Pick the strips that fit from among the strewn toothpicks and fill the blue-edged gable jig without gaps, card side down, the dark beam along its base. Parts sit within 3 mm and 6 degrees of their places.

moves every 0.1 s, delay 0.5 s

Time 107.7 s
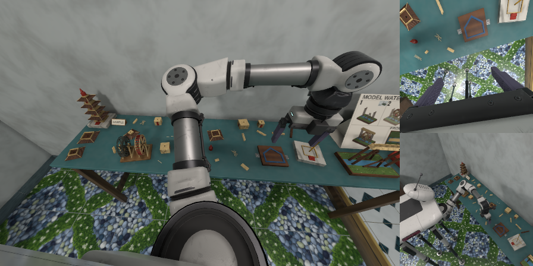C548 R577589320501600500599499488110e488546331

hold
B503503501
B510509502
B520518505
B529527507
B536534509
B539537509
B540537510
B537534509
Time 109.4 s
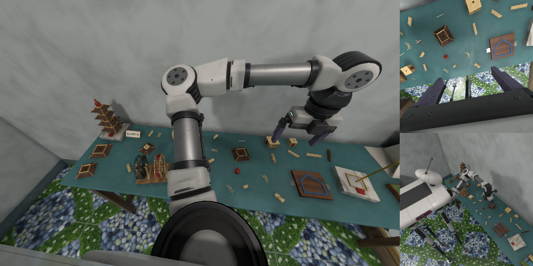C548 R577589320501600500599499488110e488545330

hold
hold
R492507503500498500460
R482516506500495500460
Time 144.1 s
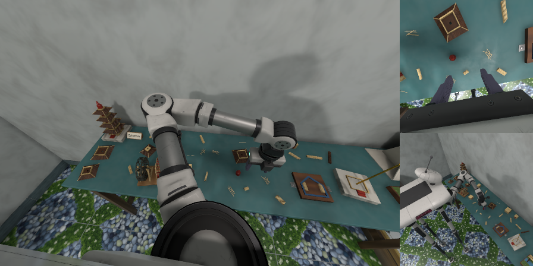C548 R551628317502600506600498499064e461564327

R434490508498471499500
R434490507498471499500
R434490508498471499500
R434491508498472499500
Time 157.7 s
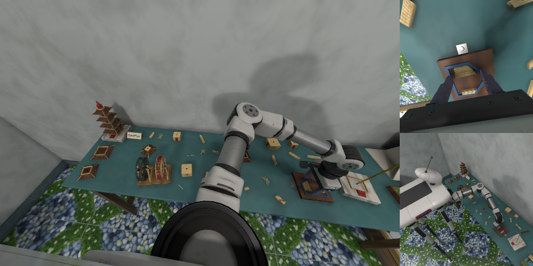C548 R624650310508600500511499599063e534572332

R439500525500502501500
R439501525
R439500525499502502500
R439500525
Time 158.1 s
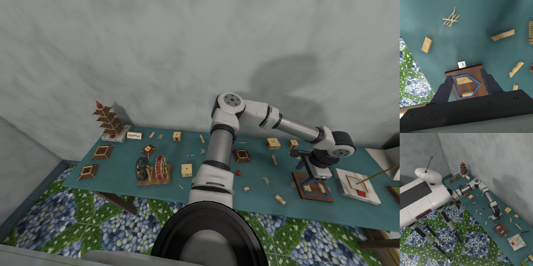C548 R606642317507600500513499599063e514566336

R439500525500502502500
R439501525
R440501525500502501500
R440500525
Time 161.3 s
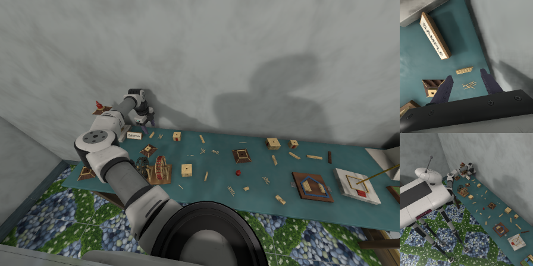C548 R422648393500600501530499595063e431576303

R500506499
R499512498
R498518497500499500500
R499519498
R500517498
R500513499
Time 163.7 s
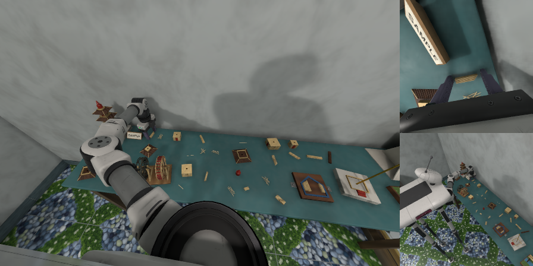C548 R422660392500600501529499596063e430582303

R500497500
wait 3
R500500500500500500485
hold
hold
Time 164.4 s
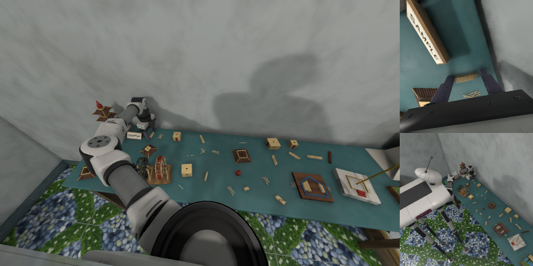C548 R422659392500600501529499596063e430581303

hold
hold
R500500500500500500497
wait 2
R501489500
R503476499
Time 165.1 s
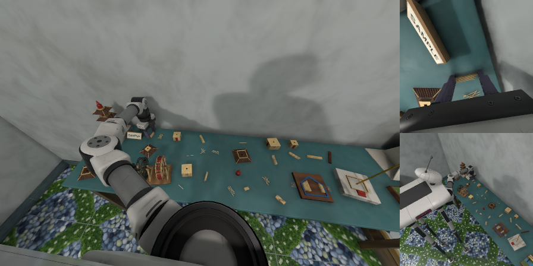C548 R422659392500600501529499596050e430581303

R514464494
R527461489
R543471483500499500500
R554485478
R560495476499498500500
R562498476
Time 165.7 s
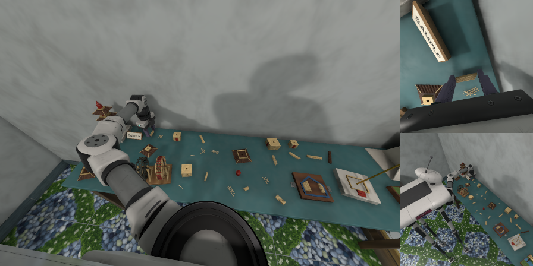C548 R423652391500600501528499596050e429576301

R563500476500499500500
R562501475500499499500
R562500475500498499500
R562500476
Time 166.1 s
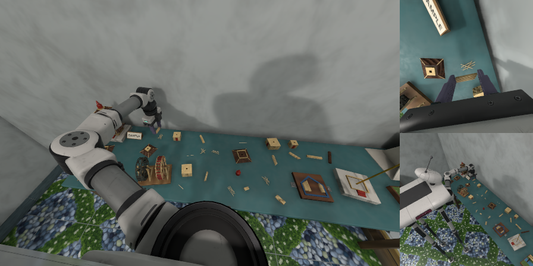C548 R442642384500600501527499596050e425567295

R563500476
R562500476500499500500
R561500476500498500500
R561500475
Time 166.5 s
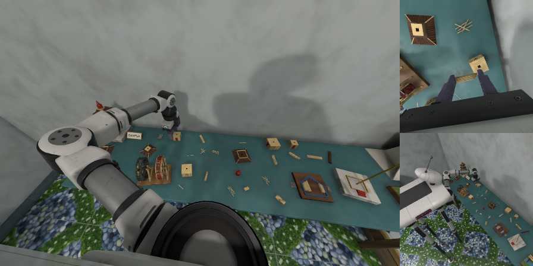C548 R468642373499600501525499597050e426563295

R561500475499499499500
R561500476499499499500
R561500476500498500500
R561500476
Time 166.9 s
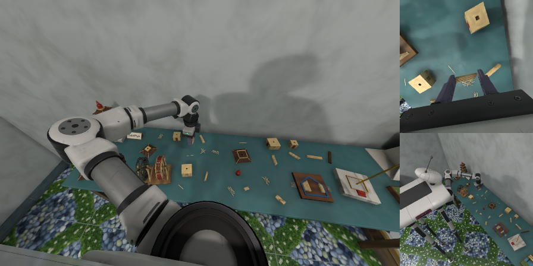C548 R494641363499600502523499597050e432560303

R561500476500499500500
R561500476500499499500
R561500476500499499500
R561500476500498500500
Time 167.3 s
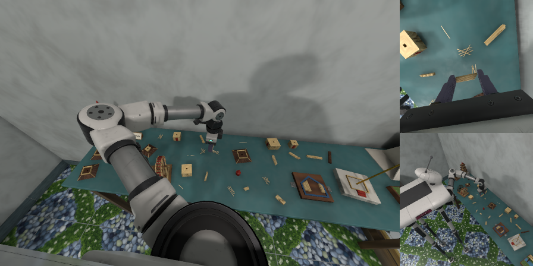C548 R521642353500600501521499598050e445559315

R561500476
R561500476500499499500
R561500476500499499500
R561500476
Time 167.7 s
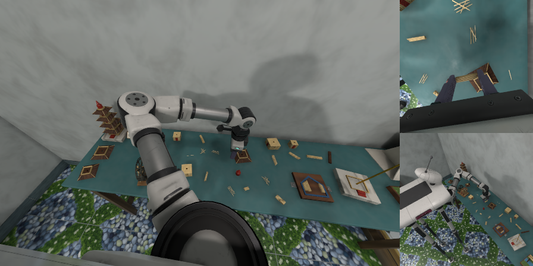C548 R547642342500600501519499598050e464560327

R561500476500499500500
R561500476500498500500
R561500476501498499500
R561500476
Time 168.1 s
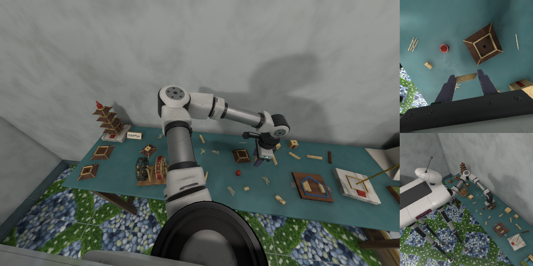C548 R573642332500600501517499599050e489561335

R561501476500499499500
R560504477
R553512479500499500500
R544520483501499500500
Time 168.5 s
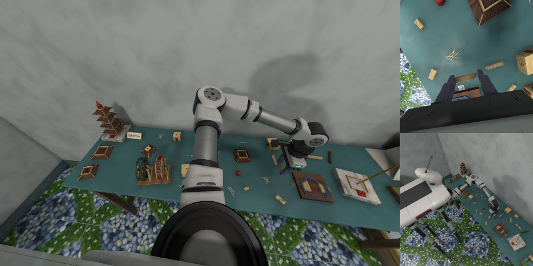C548 R599642322499600500515500599050e516564335

R527523490501499499500
R511521496
R502513501
hold
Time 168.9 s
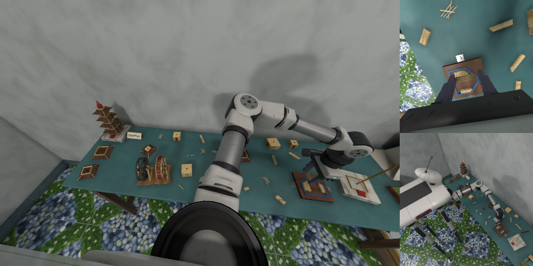C548 R625643312499600500513500599050e541568328

R500501501
hold
hold
hold
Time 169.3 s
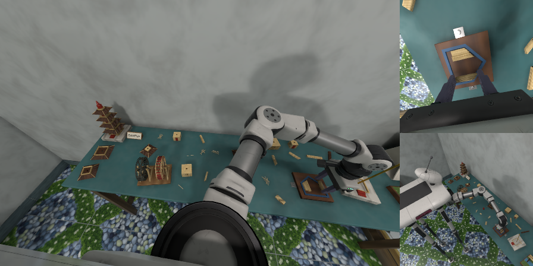C548 R634652308499600501512499599050e548573325

hold
R500501500
R500503500
R499505500
R499506500
R500505500
R501504500
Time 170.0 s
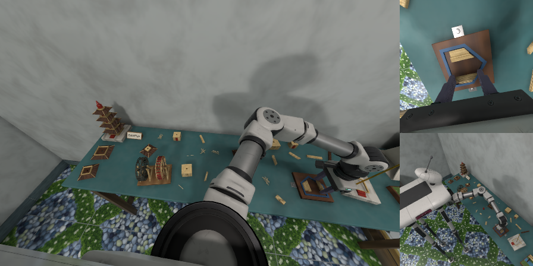C548 R634652308500600501512499599050e548574325

R502502500
R502501500
hold
hold
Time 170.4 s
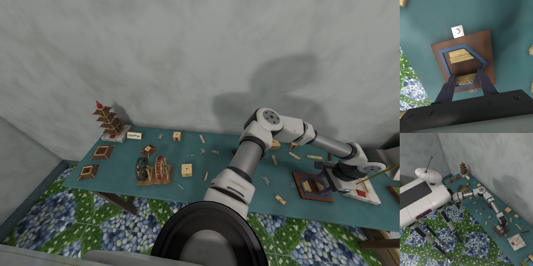C548 R634654308500600501512499599050e548575325

R501500500
hold
hold
hold
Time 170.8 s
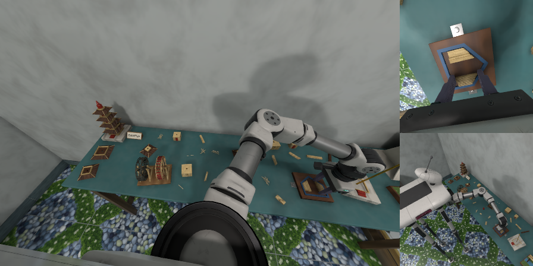C548 R635655308500600501512499599050e549575324

R500500500500500500513
hold
hold
hold
